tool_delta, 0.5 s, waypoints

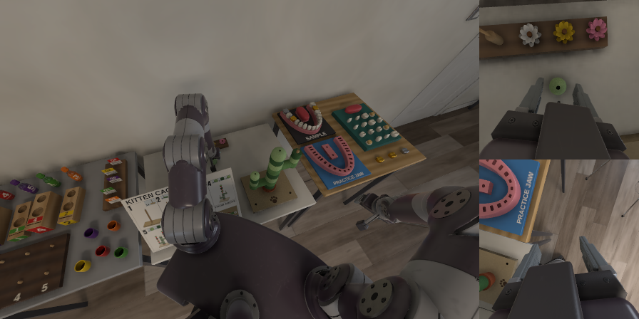R 492 670 219, 31 90 30, 71 -1 -70, 78. L -152 838 563, -3 92 38, 100 0 7, 60. Base. Head 25 57. Camera 888, 0 84 55, 100 0 0

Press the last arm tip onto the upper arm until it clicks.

R500500500 L488500527500500500500 B500500500
